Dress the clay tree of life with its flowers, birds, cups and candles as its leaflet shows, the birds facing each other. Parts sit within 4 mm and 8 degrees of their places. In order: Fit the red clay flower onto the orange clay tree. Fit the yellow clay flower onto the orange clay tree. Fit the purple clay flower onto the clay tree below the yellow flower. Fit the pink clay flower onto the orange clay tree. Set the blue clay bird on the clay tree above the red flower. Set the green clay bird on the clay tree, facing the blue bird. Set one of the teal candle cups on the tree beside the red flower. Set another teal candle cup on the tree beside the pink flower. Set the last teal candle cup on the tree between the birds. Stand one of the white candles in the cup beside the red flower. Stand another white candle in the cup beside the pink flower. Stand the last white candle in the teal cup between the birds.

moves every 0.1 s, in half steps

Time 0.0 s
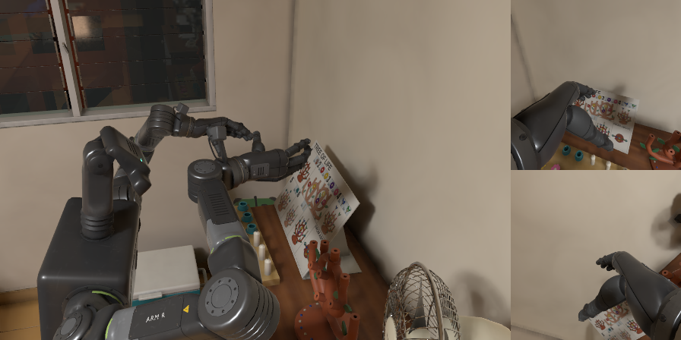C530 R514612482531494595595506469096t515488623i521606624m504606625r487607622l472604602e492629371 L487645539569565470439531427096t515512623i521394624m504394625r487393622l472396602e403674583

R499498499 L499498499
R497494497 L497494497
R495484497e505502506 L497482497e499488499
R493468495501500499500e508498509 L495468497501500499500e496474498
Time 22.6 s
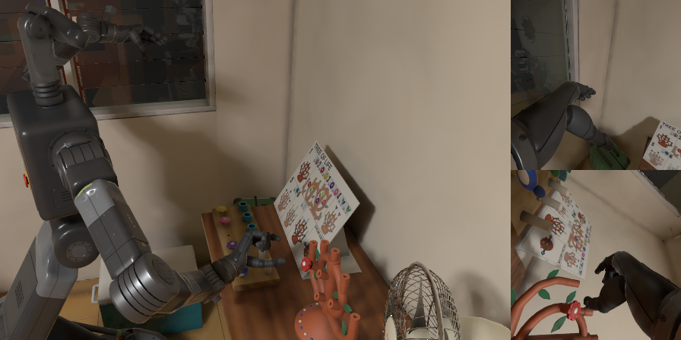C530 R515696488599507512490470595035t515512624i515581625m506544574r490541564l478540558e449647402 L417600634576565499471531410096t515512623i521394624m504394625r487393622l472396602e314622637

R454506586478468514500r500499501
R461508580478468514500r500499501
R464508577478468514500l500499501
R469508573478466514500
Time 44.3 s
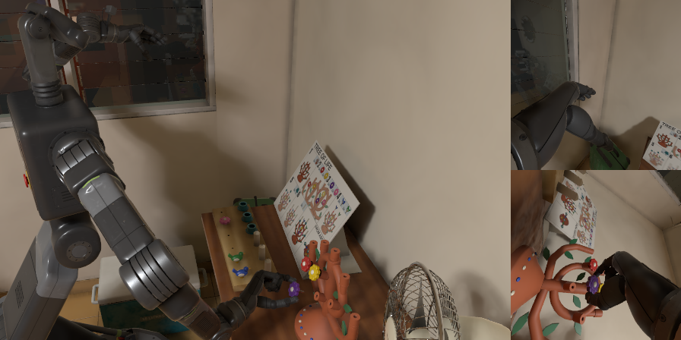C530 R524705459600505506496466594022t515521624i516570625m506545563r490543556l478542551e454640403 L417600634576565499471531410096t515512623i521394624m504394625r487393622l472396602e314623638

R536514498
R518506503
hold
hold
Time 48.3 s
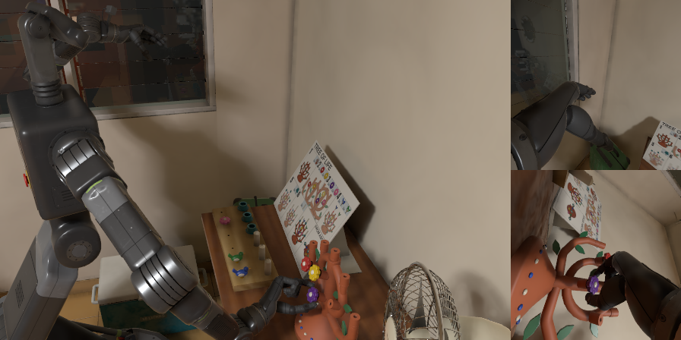C530 R534710460600505505497464593024t514519625i515572626m506545563r490543556l478542551e457648408 L417600634576565499471531410096t515512623i521394624m504394625r487393622l472396602e315623638

Rt500498500i500503500
Rt500494500i500506500m500500502r500499501l500499501
R497498500t500498500i500502500m500499505r500499502l500498502
R485490498t501494500i501506500m500500506r500498506l500498505
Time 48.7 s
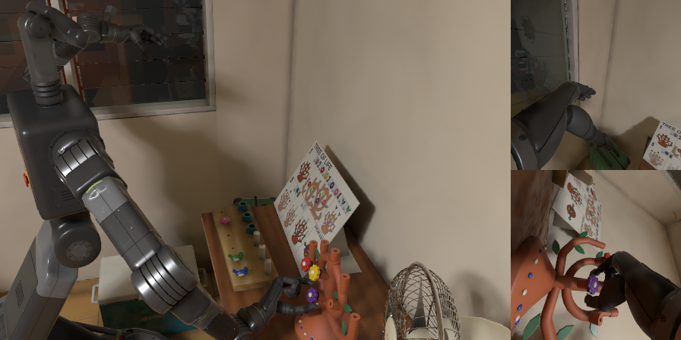C530 R534710460600505505497464593030t514515625i514577626m506544565r490542557l478540552e457648408 L417600634576565499471531410096t515512623i521394624m504394625r487393622l472396602e315623638

R466482498t501497500m500500506r500500505l500500504
R447476512500500503500i500504500m500500506r500499503l501500503
R433476536498498504500r500500502
R431482564494492508500m500499503r500500502l500500502
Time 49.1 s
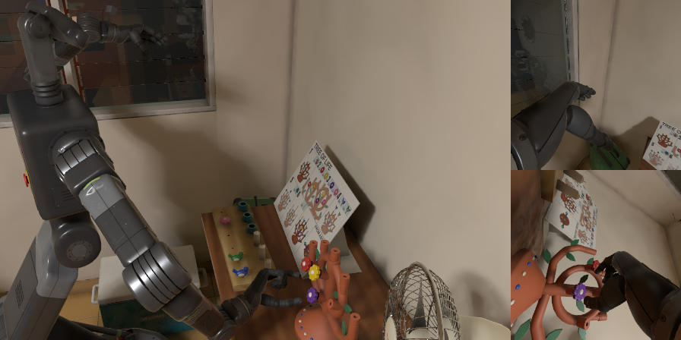C530 R525706463600507505498464593035t515513625i515581626m506544573r490541562l479540556e455643404 L417600634576565499471531410096t515512623i521394624m504394625r487393622l472396602e315623638

R434490588488486513500r500500502l500500502
R443496601485482519500m500500501r500500502
R448498604483480523500r500500502l500500502
R452500606481478527500r500500502
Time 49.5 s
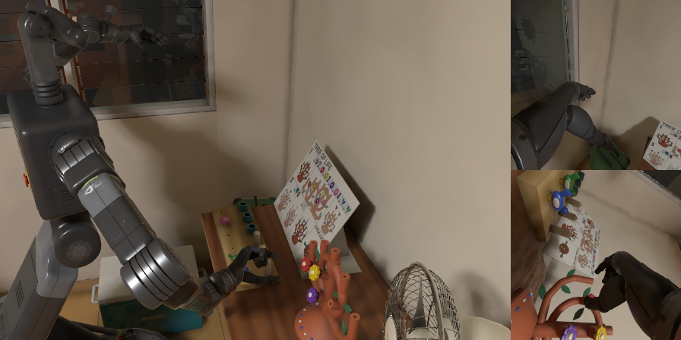C530 R511705484596522515491474596035t515512625i515581626m506544574r490541565l478540559e454640403 L417600634576565499471531409096t515512623i521394624m504394625r487393622l472396602e315623638

R455500606480476529500r500499501
R458502601480476529500r500499501l501499501
R461504598480476529500
R464504596480476529500e529512527
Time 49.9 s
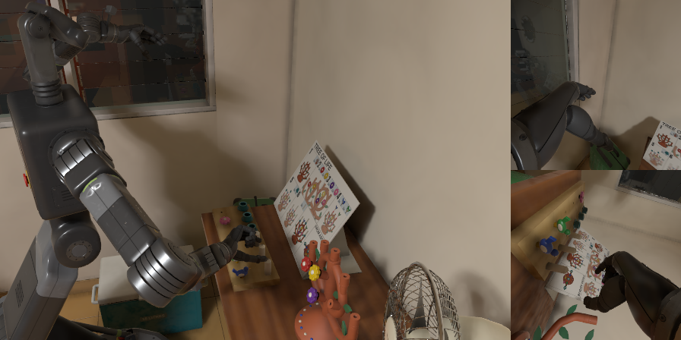C530 R502707504587542525479486597035t515512625i515581626m506544574r490540566l479539560e457641406 L417600634576565499471531410096t515512623i521394624m504394625r487393622l472396602e315623638

R464502598480476529500e537514536
R464502596480476529500e551506551
R464504596481476530500
R467506599480476529500
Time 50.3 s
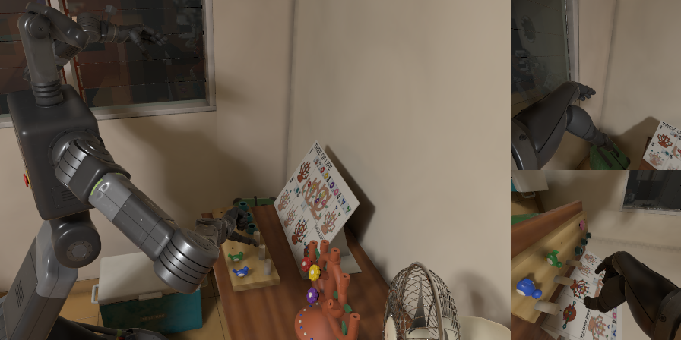C530 R494708524573561531466493594035t515512625i515581626m506544574r490540566l479539560e466643415 L417600634576565499471531409096t515512623i521394624m504394625r487393622l472396602e315623638

R465510603478476530500
R462510605478476530500
R464512607478478530500e579446641
R464514607480480526500e566442653
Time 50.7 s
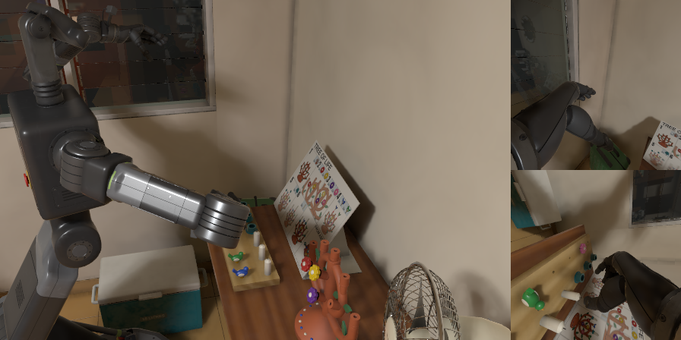C530 R486712545554578531452499587035t515512625i515581626m506544574r490540566l479539560e482637438 L417600634576566499471531409096t515512623i521394624m504394625r487393622l472396602e315623638

R463516610481480524500e550442662
R462522605484484522500e528454659
R462526605489488518500e512468655
R465538593494492511500e497506623
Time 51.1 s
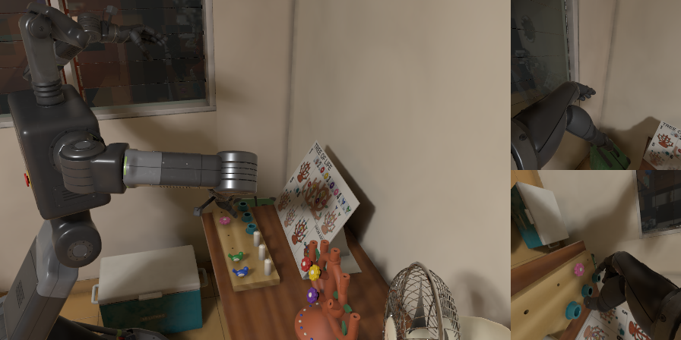C530 R478717566540587528443500582035t515512625i515581626m506544574r490540566l479539560e488627470 L417600635575566499471531409096t515512623i521394624m504394625r487393622l472396602e315623638

R470544575e489536587
R479546545e487552549
R490540519e490544522
R498524504
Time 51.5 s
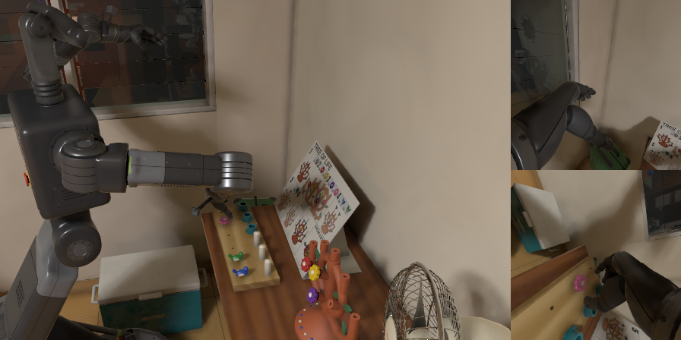C530 R474726575539588528442500581035t515512625i515581626m506544574r490540566l479539560e486634483 L417600635576565499471531409096t515512623i521394624m504394625r487393622l472396602e315622638

hold
R499498499
hold
hold
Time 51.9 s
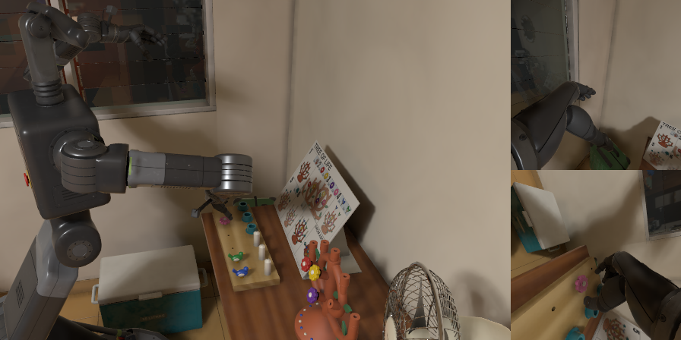C530 R474726575539588528442500581035t515512625i515581626m506544574r490540566l479539560e486636483 L417600635576565499471531409096t515512623i521394624m504394625r487393622l472396602e315623638

hold
hold
R500498494
hold
hold
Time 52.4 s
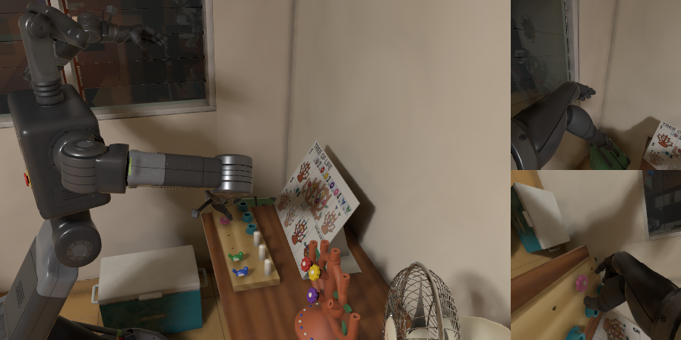C530 R474726575539588528442500581035t515512625i515581626m506544574r490540566l479539560e486636482 L417600635576565499471531409096t515512623i521394624m504394625r487393622l472396602e315623638

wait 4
R500516497t500505500i500495500
R499536499
R499540499i500495500
R500526500501502499500t500504500i500494500
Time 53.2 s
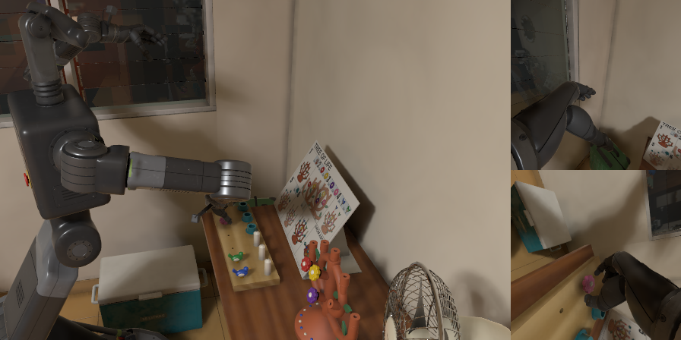C530 R474732575539588528442500581028t515517625i515576626m506544574r490540566l479539560e485641483 L417600635576565499471531409096t515512623i521394624m504394625r487393622l472396602e315623638

R501512499t500504500i500494500
Rt500504500i500494500
Rt500504500i500493500
R499498499t500501499i500496499
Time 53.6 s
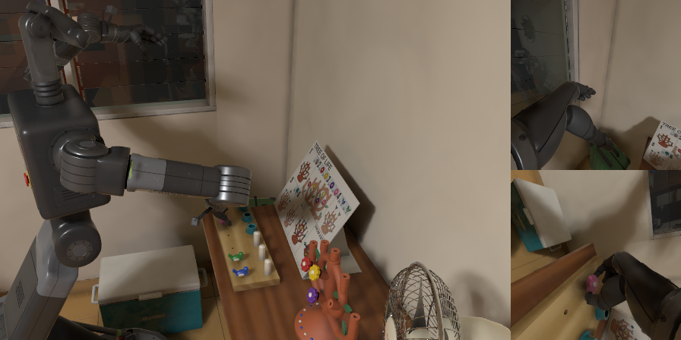C530 R474733575540587528443500582023t515520625i515571626m506544574r490540566l479539560e484643482 L417600635576565499471531409096t515512623i521394624m504394625r487393622l472396602e315623638

Rt500506499i501493498m500500498r500500499l500501498
Rt500510498i501491497m500500497r500500497l500500497
Ri501492498m500500497l501500497
Ri501492499m500500497r500500497l501500497
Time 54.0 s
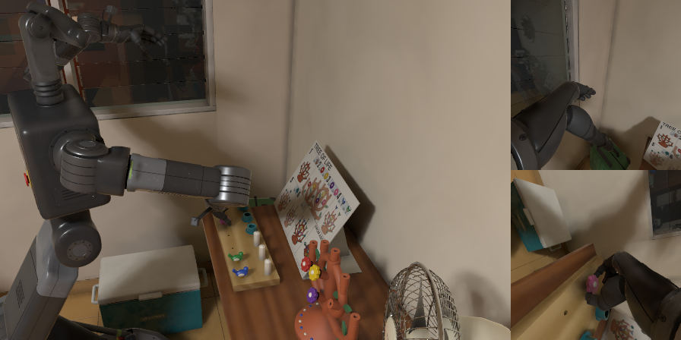C530 R474734575540587528443500582021t515520624i515569625m507544572r490540564l479539558e484643482 L417600635576565499471531409096t515512623i521394624m504394625r487393622l472396602e315623638

Rm500500497r500500497
Rt501509499m500500497r500500497l500500498
Ri501491498m500500497r500500497l500500498
R500488497
